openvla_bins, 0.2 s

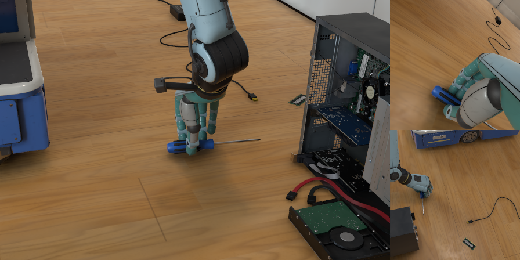R -12 25 1103, -2 88 47, -24 -46 85, 21, tips 18 38 148, 24 76 149, 4 76 149, -14 72 145, -32 73 130. Camera 573, 3 -88 -47

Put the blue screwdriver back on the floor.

128 120 124 128 128 128 13 127 128 128 128 128 128 128 128 128 128 128 128 128 128 128
